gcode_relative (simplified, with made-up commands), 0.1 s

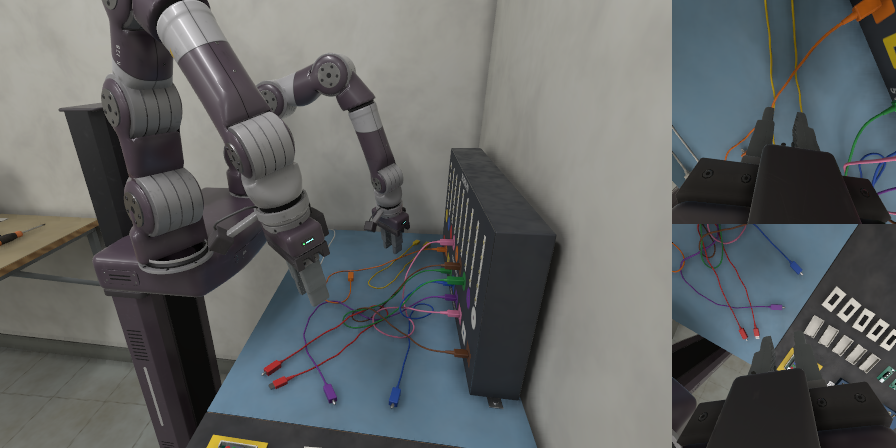R 342 -287 261, 18 17 -97, 68 -73 0, 26. L 448 217 87, 9 27 -96, 75 -65 -11, 26. Base. Camera 464 -731 562, -17 90 -40, 98 17 -3

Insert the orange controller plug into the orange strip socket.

T2 G91 G1 X-10.5 Y-5.5 Z-1.7 A1.0 B0.3 C3.8 S25.6
